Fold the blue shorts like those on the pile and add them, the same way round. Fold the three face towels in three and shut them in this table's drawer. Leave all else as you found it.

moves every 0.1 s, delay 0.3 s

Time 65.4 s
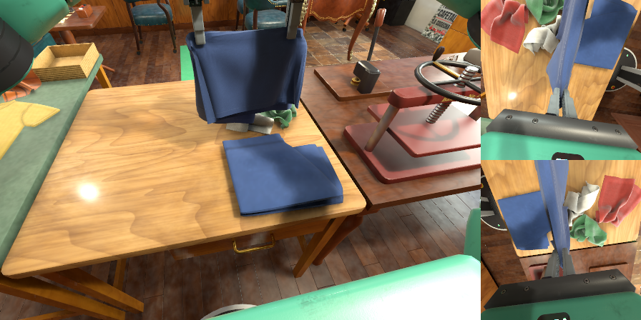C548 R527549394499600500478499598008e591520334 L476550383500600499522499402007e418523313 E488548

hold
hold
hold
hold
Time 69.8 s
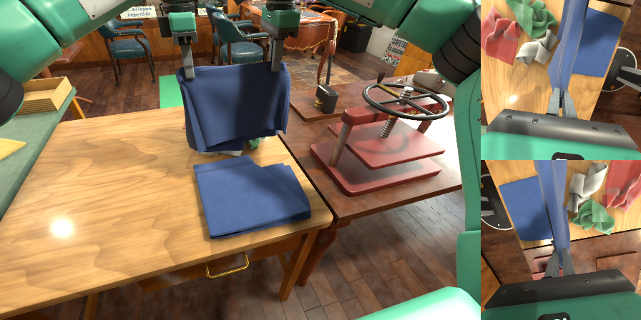C542 R520552394500600500473500596008e589522336 L469553380500600499527499404007e418525307 E485542

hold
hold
R499501501 L498501501
R498505505 L497504504
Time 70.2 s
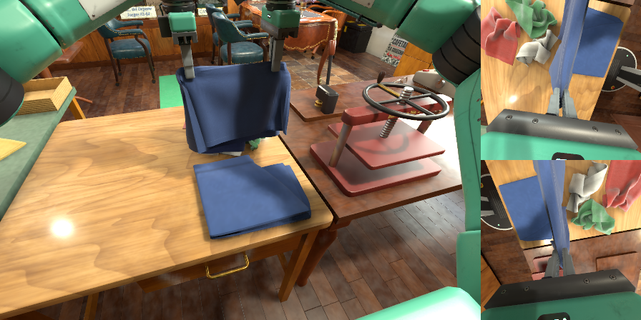C542 R520552394500600500473500596008e589522336 L469553380500600499527499404007e418525307 E485542

R497509509 L497509507
R497512511 L497512509
R497515510 L497514508501500500500
R498516506 L497515505
R499516499 L499517498
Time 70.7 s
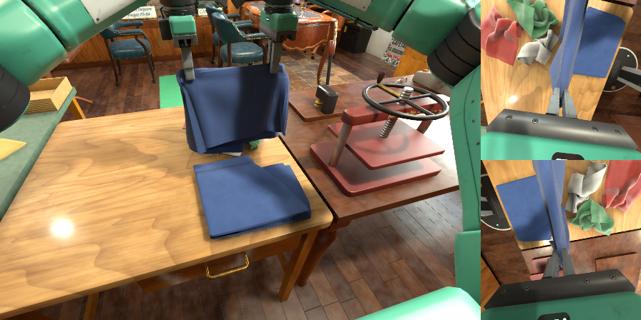C542 R519555397499600500473500596008e587524337 L468556383500600499527499404007e420527308 E485542

R501516492 L500516493
R503515489501500500500 L501516489502501501500
R503515488503500500500 L502515488503501501500
R503514487504500501500 L502514487503500501500e485505497
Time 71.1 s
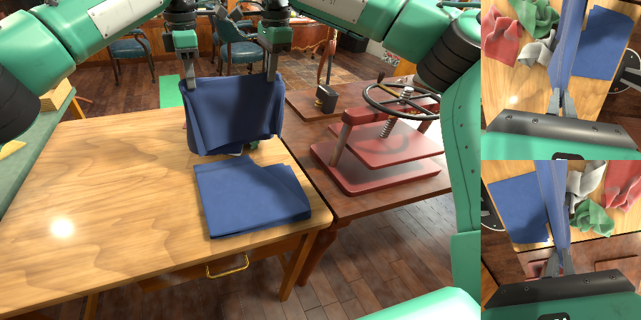C542 R518563399500600500473500596008e588528338 L468563385500600500527500404007e417531309 E485542

R503513486504500501500 L502514486503500501500
R503513486503500501500 L503513485503500501500
R503513485503500501500 L503513485503500501500
R503513485503500501500 L503513486503500501500
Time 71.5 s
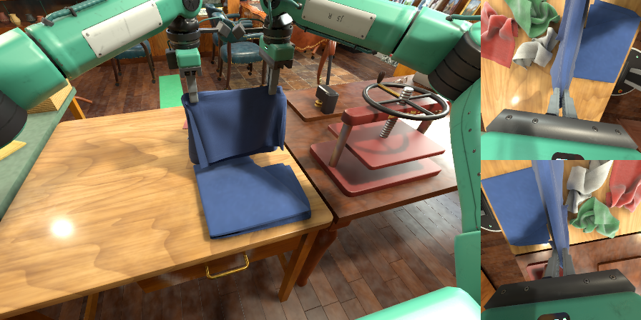C542 R520570394499600504473495596008e596531336 L469571380499600504527504404007e409534308 E485542

R504512485503500500500 L502513486503501501500
R503512486503500500500 L503513485503501500500
R503513485503500501500 L503513485503500501500
R503513485504500501500 L502513486504500501500
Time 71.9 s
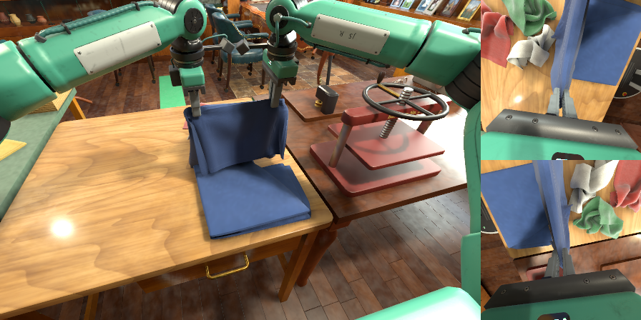C542 R521576389497600509473490596008e603534334 L471577375497600509527509404007e404537307 E485542

R503513486505500501500e512504494 L503513486505500501500
R503512486505500501500 L502512486505500502500e491502496
R503511486505500502500 L502512486505500502500e493501497
R503512486505500502500 L503512486505501502500e494503498
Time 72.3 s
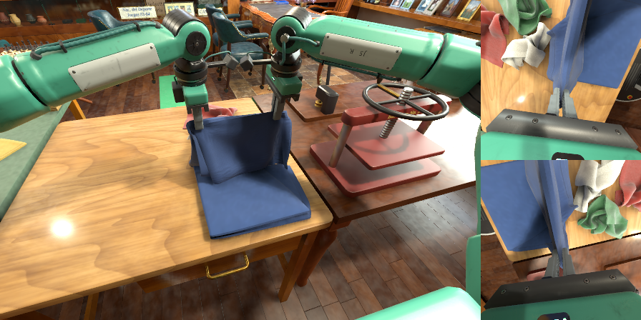C542 R523583382496599516473484595008e609536332 L472584368496599516527516405007e399539306 E485542

R503513486505500501500 L503513486505501501500e494504498
R503512485505500501500 L503512486505500501500
R503511486505500501500 L502511486505500502500
R502508488505500501500 L502509488504500501500
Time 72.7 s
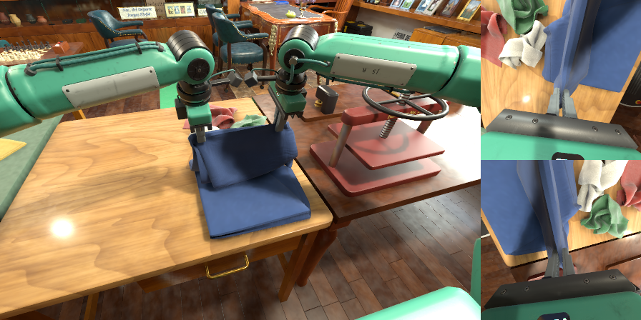C542 R524588378493597522474477594008e614539329 L474589363494597522526523406007e396539305 E485542

R502506491503500501500 L501507491503500501500
R500503495 L500503495
L500500498501500500500
L499499499
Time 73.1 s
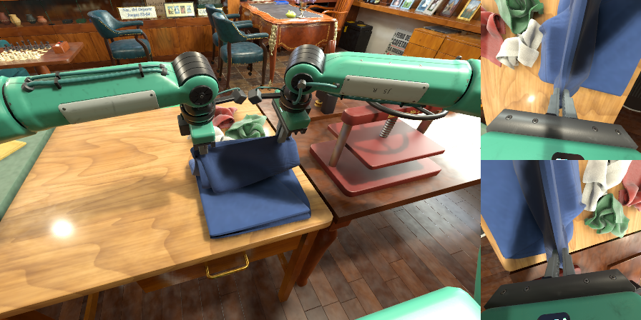C542 R526592373492595529474470592008e619541326 L475593359492595529526530408007e395540304 E485542

hold
R500498498501500500500
hold
hold
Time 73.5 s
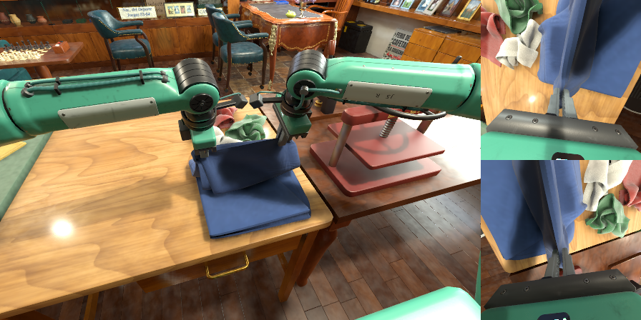C542 R526593372491595529474470592008e619541326 L475594358492595530526531408007e395540304 E485542

R499499499
hold
hold
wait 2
R499499500 L499499500 B499500500
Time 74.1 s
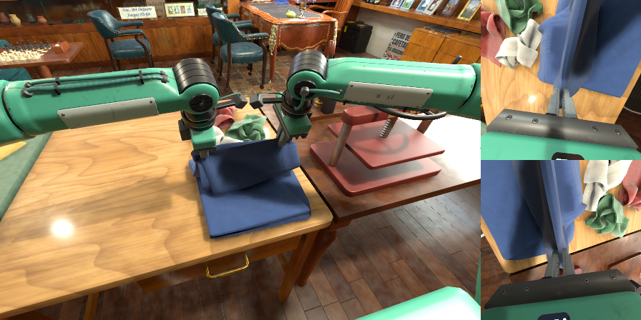C542 R526593372491595530474469591008e619541326 L475594358492595530526531408007e395540304 E485542

R499499502 L498499502 B497500500
R499499504 L498499503 B495500500
R498498505 L498498504 B494500500
R497498506 L497499506 B492500500
R497499508 L496499508 B490500500
R497499509 L496499509 B489500500
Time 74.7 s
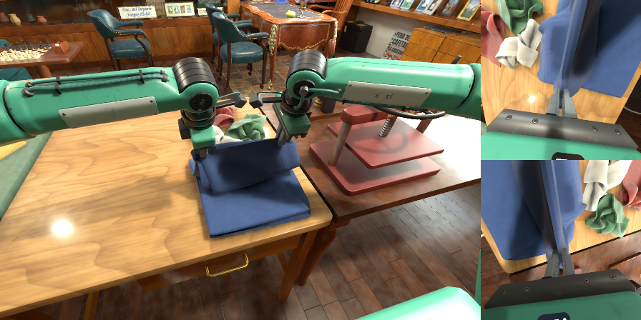C542 R526593374491595530474469592008e618541326 L475594359492595530526531408007e395540304 E485542

R496498510 L496498510 B488500500
R496498512 L495499512 B486500500
R496498513e491498506 L495499513 B485500500
R495498513e491497506 L496498513 B485499499
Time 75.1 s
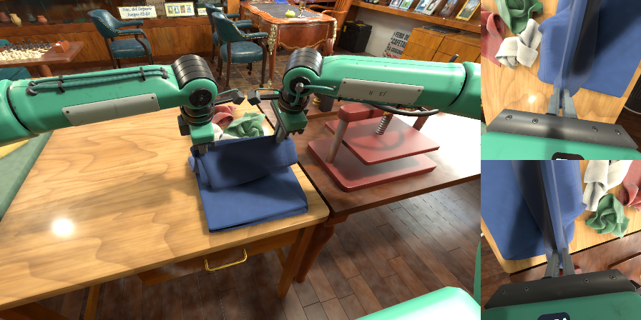C542 R524593378491595530474469592008e616541328 L474594364492595530526531408007e396541304 E485542

R495499514 L495498514 B485499499
R496500515 L495499515 B484500500
R495499514 L494499515 B483500500
R495498513 L494498513 B483500500
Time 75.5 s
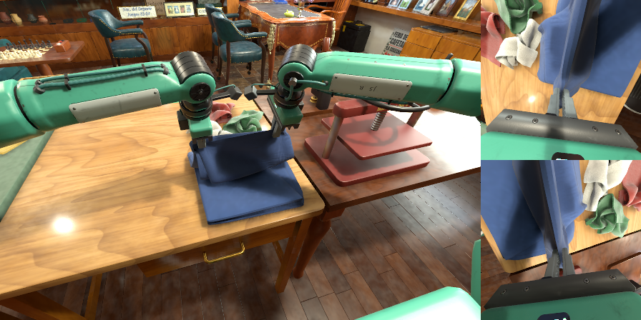C542 R523593384491595530474469591008e613541330 L472594370492595530526531408007e397542305 E485542

R496498514 L495498513 B484500500
R496499514 L495499514 B484500500
R496499514 L495499514 B485500500
R496498512 L495498512 B486500500
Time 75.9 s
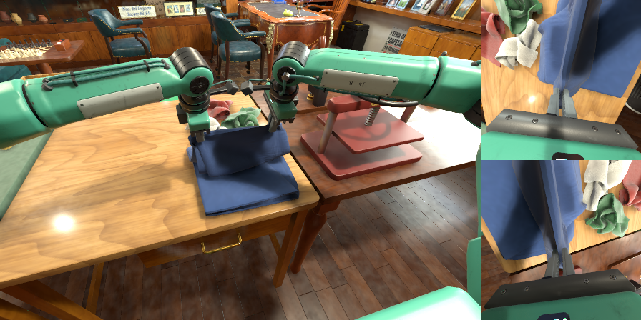C542 R521593391491595530474469592008e609541333 L470594377492595530526531408007e399543307 E485542

R496498511 L495498510e505500502 B487500500
R496499510 L496499510e506499502 B488500500
R497499509 L496499509 B489500500
R497499508 L497499507 B491500500
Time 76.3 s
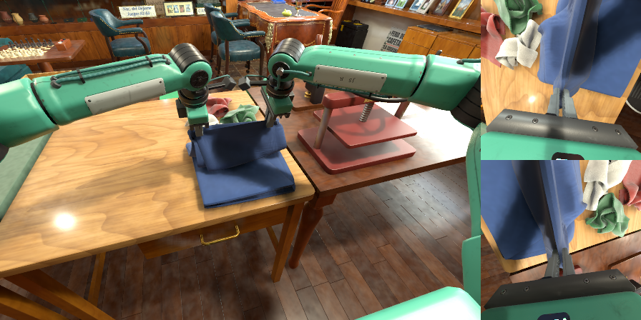C542 R519593397491595530474469592008e605541335 L468594383492595529526530408007e401544307 E485542

R498499506 L497499506 B492500500
R499499505 L497499504 B494500500
R499499502 L498499502 B496500500
R499498501
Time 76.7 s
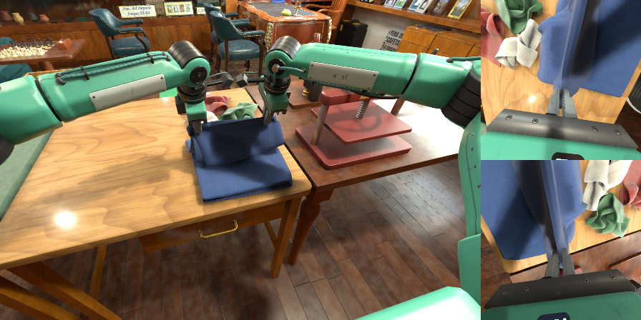C542 R518593401491595530474469591008e603542336 L467594387492595530526531408007e402544308 E485542

L498499500
hold
hold
L499498498
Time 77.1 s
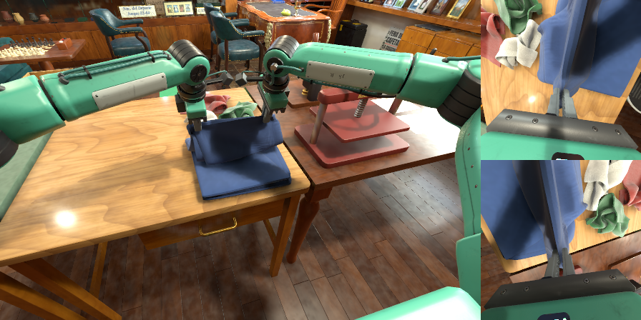C542 R518593402491595530474469591008e602542337 L467594388492595530526531408007e403544308 E485542

hold
hold
hold
hold
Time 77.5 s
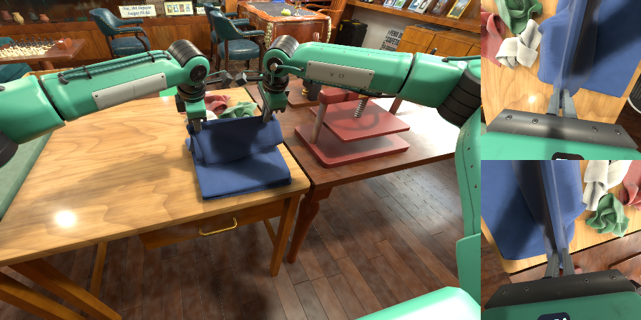C542 R518593402491595530474469591008e602542336 L467594388492595530526531408007e403544308 E485542

hold
R500500496502500500500 L500501496501500500500
R501503493503500501500 L501503493503500501500
R502506489504500501500 L502506490505500502500
R502508487506500501500 L503508487506500502500
R502509487507500502500 L502510486506500502500
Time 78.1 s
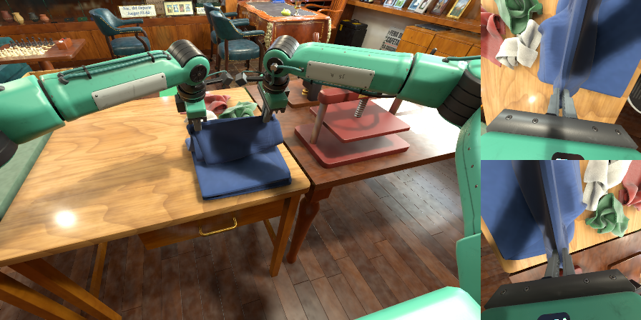C542 R518594401491595531474467591008e604542336 L467595387492595531526531409007e402544308 E485542

R503509487506500502500 L502510487506500502500
R503509486506500501500 L502509487506500502500
R503510486506500501500 L503509487506500502500
R503510486506500501500 L502509486506500502500
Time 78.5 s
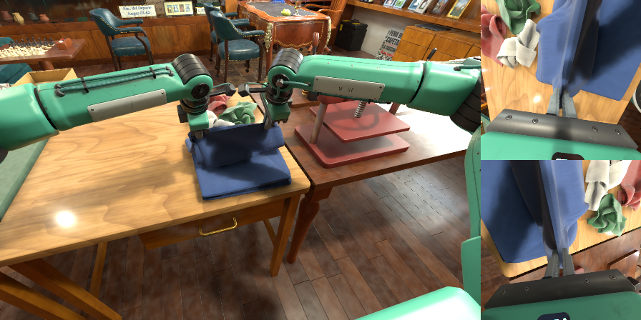C542 R519598397488591539475459588008e610545333 L468599382489592539525540412007e398545307 E485542

R503509487506500502500 L502510486506500502500
R502509487506501502500 L502509487507500502500
R503509487506501502500 L503509487507500502500
R503509486506500501500 L503510487506500502500e500500500
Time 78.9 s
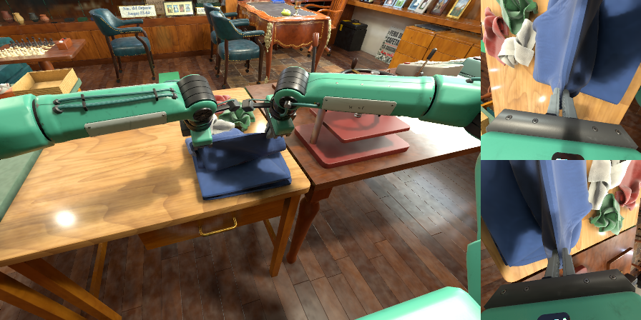C542 R521603391486587548476450583007e615547330 L470604376487587548523549416007e396546306 E485542

R503509486506500501500 L503510486505500502500e502501501
R503509486506500501500 L503509486506500502500
R503509487506500502500 L503509486506500502500
R503509487506500502500 L502510487506500502500
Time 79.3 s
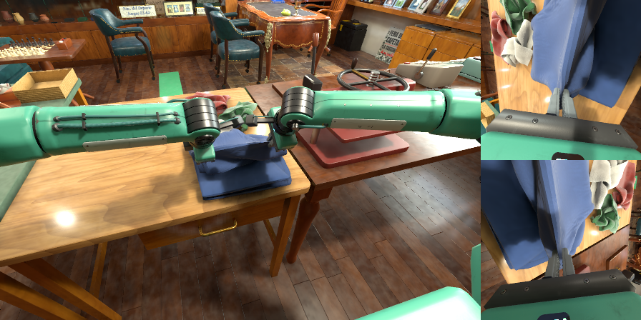C542 R522607385485582556478442579007e619551328 L471608371484582555522557421007e396547306 E485542

R503509487507500502500 L503510487506500502500
R503509486507500502500e506507495 L503510487507500502500
R503509486507500501500 L502509487507500502500
R503509487506500501500 L502510486506500502500
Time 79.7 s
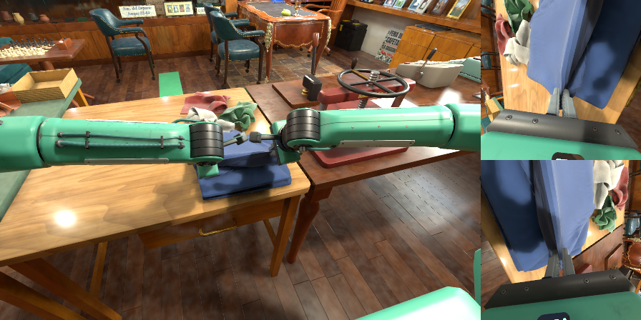C542 R523612380482576563480435573007e623555325 L473613366482576563520565427007e396549306 E485542

R503510487505500501500 L502510487505500501500
R503510487504500501500 L503511487504499501500
R503510487504500501500 L502511487504499501500
R502508490505500501500 L502509490505500502500
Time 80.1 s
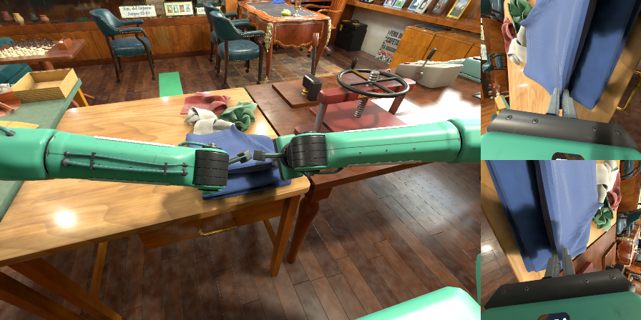C542 R525616376481570569481429567007e626558323 L474617361481570569519571432007e397552307 E485542

R501505493504500501500 L501506493504500502500
R500503495 L500503496
L499502498500500500500
R500499499 L499501499
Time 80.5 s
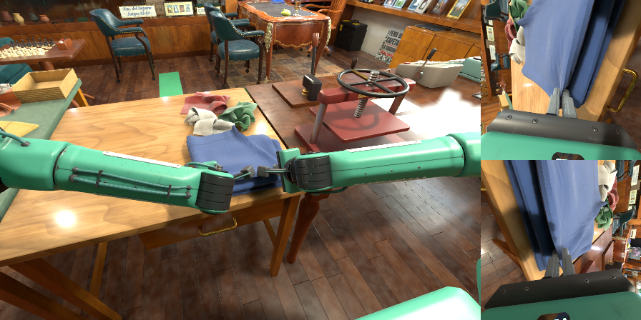C542 R526620371479565573482424563007e627562321 L476621357480565573517576438007e400555308 E485542

hold
hold
R500498501500500500503 L498499501499500500504
R500496503500500500516 L498497502499500500516
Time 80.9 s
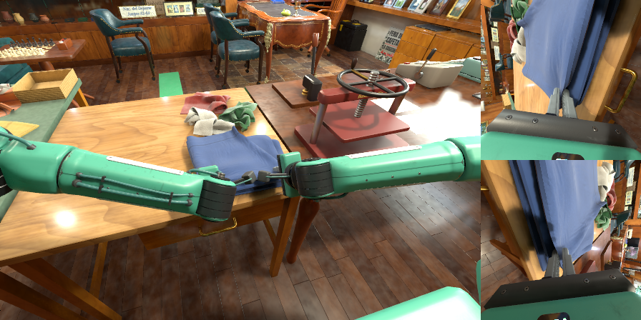C542 R526620371479564574483423562007e627562321 L476621357479564574517577438007e400555309 E485542

R500493500 L499494499
R501492494 L501493494
R502492489 L502492490e502494500
R503493487e502496497 L503494487
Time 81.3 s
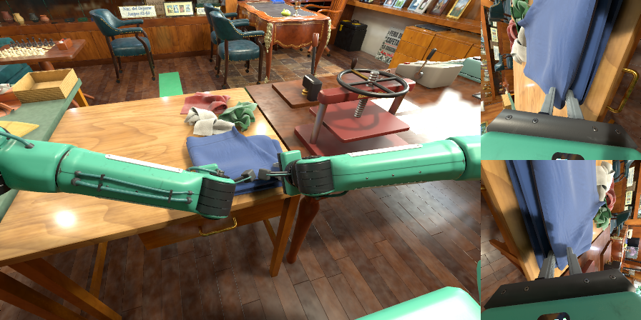C542 R526619371479564573483424562023e628562321 L475620357479565574517576438023e399554308 E485542

R502494487 L503494487
R502493487500500500503 L503494487500499500503
R502494487 L503494487
R503492488 L503492488500500500503
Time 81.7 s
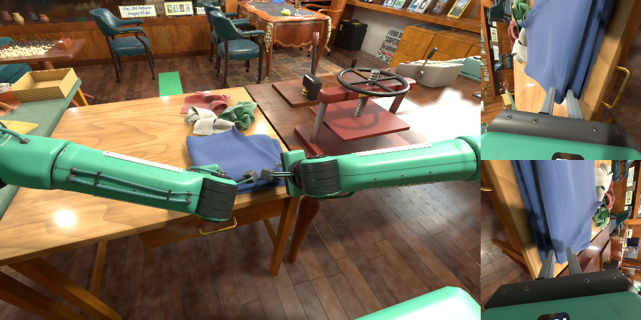C542 R527617367479564574483423562023e629560319 L477618353479565574517576438023e400552309 E485542

R503491488499500499500 L502491488499500500500
R502490489498500499500 L502490489498500499500
R501489491497500499500 L502489491496500499500
R501488492496501499503 L502488492496500499500
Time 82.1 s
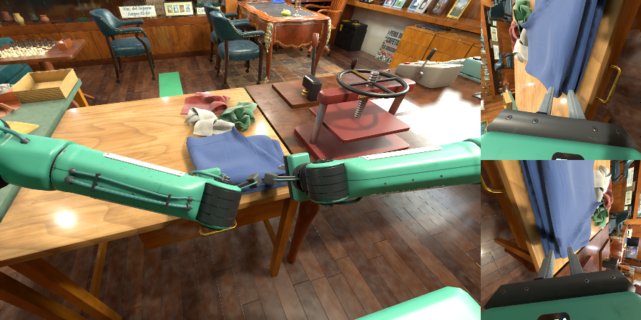C542 R529614362479565573482424563026e631560317 L478615348479565573518576437027e401551309 E485542

R501487493496501499500 L501488493496500499500
R501488494496500498500 L501488493496500499503
R500489496497500499500 L500489495497500499500
R500492496497500499500 L500492497498500499500
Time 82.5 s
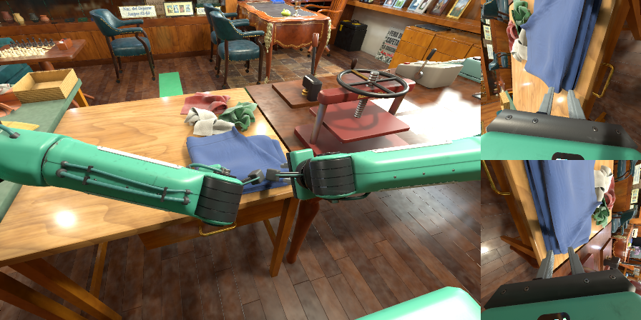C542 R530609359481569570482428567029e632557316 L479611344480569569519572433027e400549308 E485542

R500495497
L499498499
hold
hold
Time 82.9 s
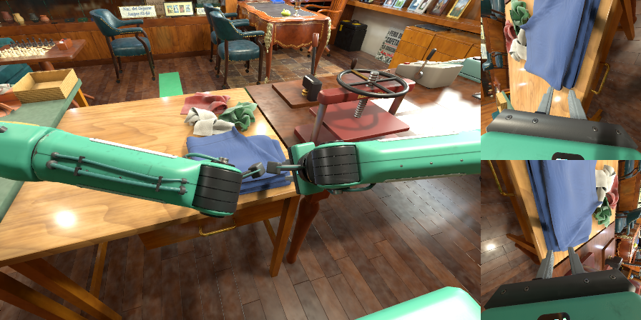C542 R530606357482572567480431570029e632555316 L479607343481572567519569431030e399547308 E485542

hold
L500499499
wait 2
R499499499
L498499499
R498498500498500500500 L493498500498497498500
R497497501496500499497 L487496501496494496500
R496496502493500498500 L479494502495491494500
R495495502490500497497 L474492503494488493503
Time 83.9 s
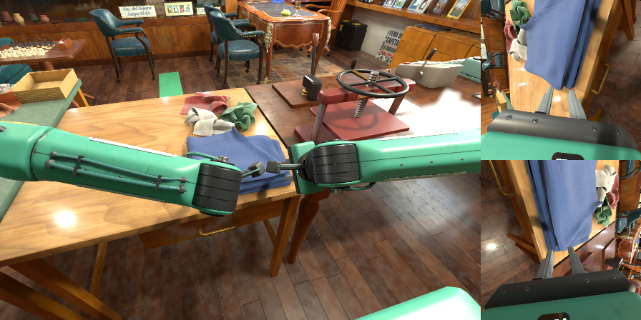C542 R530606358482573566481432570029e632555316 L478607343481573566521568430030e398547307 E485542

R494494502489500497500e490488509 L471492504493487493500
R494495502490500497500e489488509 L471492504492487493500e478500488
R494495502490500497500 L472491504492487492500e479499487
R494496502489500497496 L472491504493487492500
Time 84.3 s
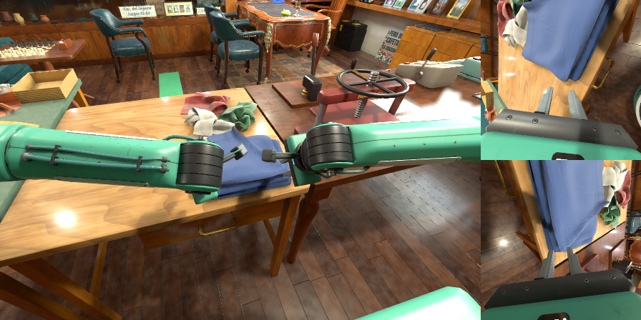C542 R528604359485582556478442579025e629551319 L468604345478580555539559429033e389548303 E485542

R494498502489499497500 L472492504493487492500
R495498502490500497500 L472491504493487492500
R495498502490500497500 L472491504493487493503
R494499502490500498496 L472491504493487493500
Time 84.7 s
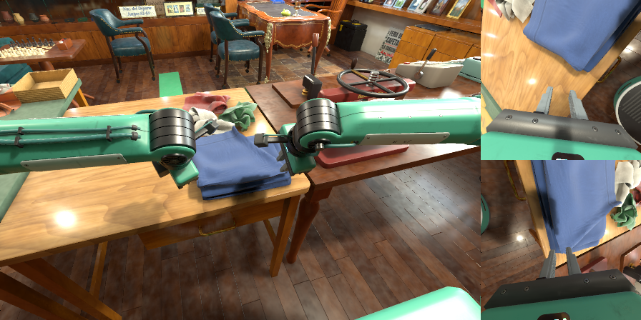C542 R526603360488590542475457587021e624547323 L456601347479589541558545433033e380549297 E485542

R494500503491500498500 L473491504493487492500
R495500503491500497500 L473491504493487492500
R494500502491500497500 L473491503492487493500
R494500503491501498496 L473491504492487493500
